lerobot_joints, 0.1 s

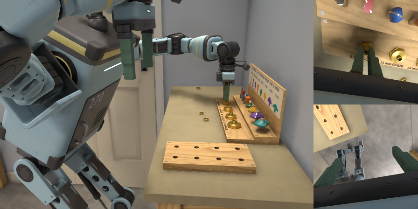R joints 152 59 -80 119 -54 113 -111, 346 -276 301, 1 0 -100, 0 -100 0, 110. L joints 120 55 -93 96 90 -88 48, 536 332 49, 1 0 -100, 12 -99 0, 10. Torso joints 387. Base. Camera 508 -752 396, -25 91 -33, 97 25 -4
{"right_j1.pos": 152.1, "right_j2.pos": 59.1, "right_j3.pos": -80.1, "right_j4.pos": 119.1, "right_j5.pos": -54.0, "right_j6.pos": 113.5, "right_j7.pos": -110.9, "right_grip.pos": 100, "left_j1.pos": 120.1, "left_j2.pos": 55.1, "left_j3.pos": -92.7, "left_j4.pos": 95.5, "left_j5.pos": 90.2, "left_j6.pos": -88.2, "left_j7.pos": 47.5, "left_grip.pos": 9, "t1.pos": 387.0, "forward.pos": 0.0, "left.pos": 0.0, "turn_left.pos": 0.0}

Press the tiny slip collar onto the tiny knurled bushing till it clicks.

{"right_j1.pos": 152.0, "right_j2.pos": 58.6, "right_j3.pos": -80.2, "right_j4.pos": 118.5, "right_j5.pos": -54.2, "right_j6.pos": 113.6, "right_j7.pos": -111.1, "right_grip.pos": 100, "left_j1.pos": 118.1, "left_j2.pos": 54.6, "left_j3.pos": -93.6, "left_j4.pos": 94.5, "left_j5.pos": 89.4, "left_j6.pos": -86.2, "left_j7.pos": 47.0, "left_grip.pos": 9, "t1.pos": 386.0, "forward.pos": 0.0, "left.pos": -0.3, "turn_left.pos": 0.0}
